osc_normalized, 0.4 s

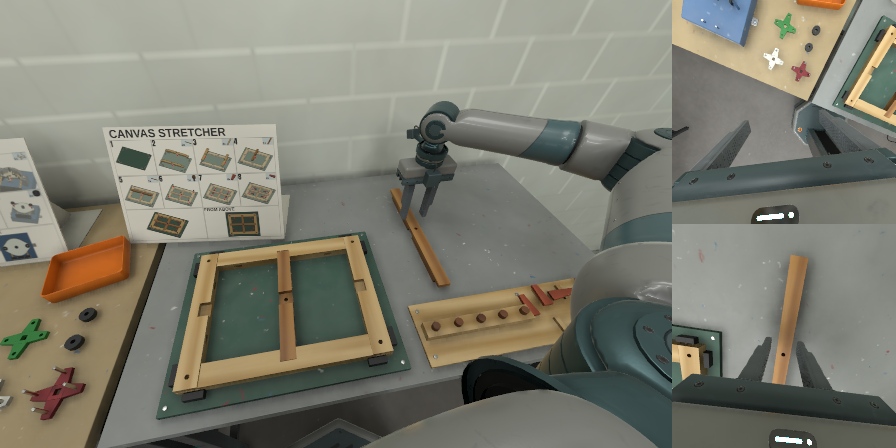R 527 -460 48, 0 1 -100, -25 -97 -1, 46. L 340 432 302, 0 0 -100, 28 -96 0, 128. Base. Head -25 46. Camera 126 -35 565, 63 -29 -72, -42 -91 0

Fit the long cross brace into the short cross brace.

[0.001, -0.009, -0.012, 0.000, 0.000, 0.000, 0.28, 0.000, 0.000, 0.000, 0.000, 0.000, 0.000, -1.00, 0.000, 0.000, 0.000, 0.000, 0.000]
